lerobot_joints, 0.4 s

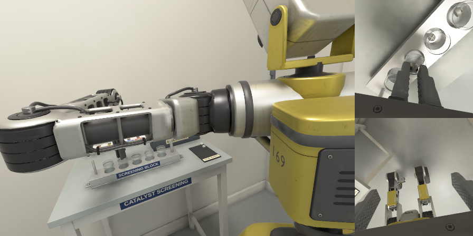R joints 136 33 -105 96 -51 98 -119, 383 -126 279, 0 0 -100, 0 -100 0, 110. L joints 85 130 -80 123 -84 94 -35, 157 517 82, 0 0 -100, -47 -88 0, 13. Torso joints 348. Base. Camera -318 195 346, 94 19 -27, 17 -98 -11
{"right_j1.pos": 136.4, "right_j2.pos": 32.8, "right_j3.pos": -104.7, "right_j4.pos": 96.4, "right_j5.pos": -50.7, "right_j6.pos": 97.7, "right_j7.pos": -118.7, "right_grip.pos": 100, "left_j1.pos": 84.9, "left_j2.pos": 130.1, "left_j3.pos": -79.6, "left_j4.pos": 122.6, "left_j5.pos": -83.7, "left_j6.pos": 93.6, "left_j7.pos": -35.0, "left_grip.pos": 12, "t1.pos": 347.6, "forward.pos": 0.0, "left.pos": 0.0, "turn_left.pos": 0.0}

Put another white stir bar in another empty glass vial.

{"right_j1.pos": 136.4, "right_j2.pos": 32.8, "right_j3.pos": -104.7, "right_j4.pos": 96.4, "right_j5.pos": -50.7, "right_j6.pos": 97.7, "right_j7.pos": -118.7, "right_grip.pos": 100, "left_j1.pos": 84.7, "left_j2.pos": 129.3, "left_j3.pos": -79.2, "left_j4.pos": 122.9, "left_j5.pos": -83.6, "left_j6.pos": 93.7, "left_j7.pos": -34.0, "left_grip.pos": 11, "t1.pos": 347.7, "forward.pos": 0.0, "left.pos": 0.0, "turn_left.pos": 0.0}
